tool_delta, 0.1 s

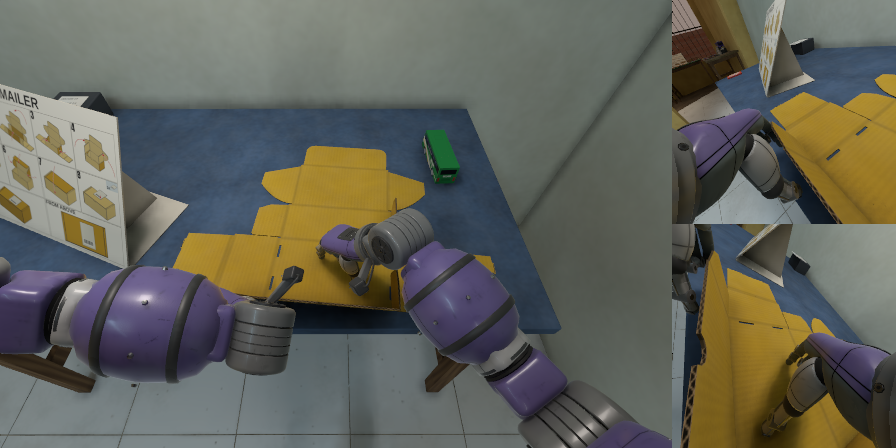R 6 568 330, 0 100 0, -70 0 71, 62, tips 15 -5 125, 15 99 125, 6 44 74, -10 41 66. L -158 547 236, 9 95 29, 94 1 -35, 41, tips 15 -8 124, 15 -85 125, 6 -44 74, -10 -40 66. Base. Head 0 52. Camera 583, 0 79 62, 100 0 0

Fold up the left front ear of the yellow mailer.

R500497512505500500502t500498500i501500501m500500500r500500500 L525496511499500501499i500500500m500500500r500500500
